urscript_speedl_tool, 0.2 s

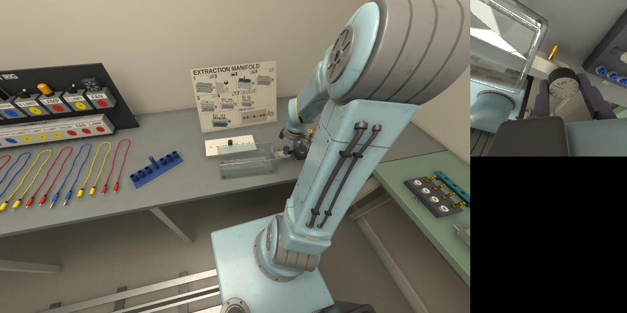R 206 502 421, 0 100 0, 67 0 74, 41. Base. Head -15 52. Camera 608, 0 79 62, 100 0 0

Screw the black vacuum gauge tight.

speedl(in_tool([0.034, 0.007, 0.001, -0.01, 0.00, 1.83]), a=5)
rq_move(125)
set_base([0.000, 0.000, 0.00])
set_head([0.00, 0.00])
